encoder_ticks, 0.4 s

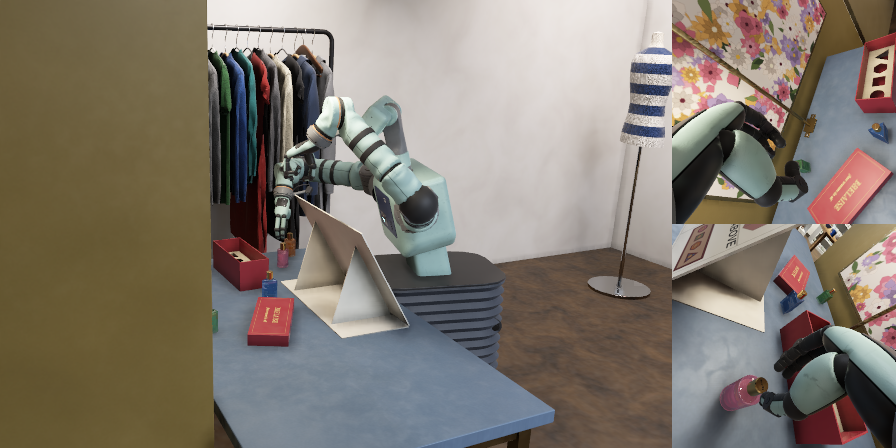R joints 84 64 -55 124 107 -71 28, 451 -65 106, 0 0 -100, 33 94 0, 26, tips 13 20 104, 17 59 105, 4 60 105. L joints 88 99 -23 103 145 -116 56, 460 342 360, 0 0 -100, -94 34 0, 11, tips 15 -23 90, 14 -56 92, 5 -36 62. Torso joints 140. Base. Camera 670 1953 707, -18 -95 -27, -98 18 3
3008,2782,1417,3462,3269,1237,2367,26,13,20,104,17,59,105,4,60,105,3045,3173,1788,3216,3699,733,2683,11,15,-23,90,14,-56,92,5,-36,62,140,0,0,2048

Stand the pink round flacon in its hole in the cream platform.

2974,2765,1402,3463,3215,1256,2364,31,13,18,104,17,61,105,4,61,105,3046,3173,1787,3216,3699,732,2683,11,14,-23,91,14,-56,92,5,-36,62,140,0,0,2048
